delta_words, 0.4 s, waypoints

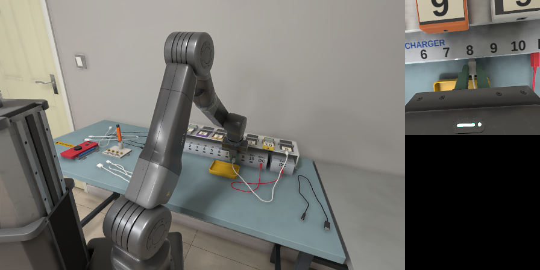R 178 468 811, 13 92 36, 94 0 -33, 15. Base. Camera 505, 2 40 92, 100 -5 0

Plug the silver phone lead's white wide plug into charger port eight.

R right 3 up 1 away 10 tipaway 2 tipright 1 close 15 B500500500
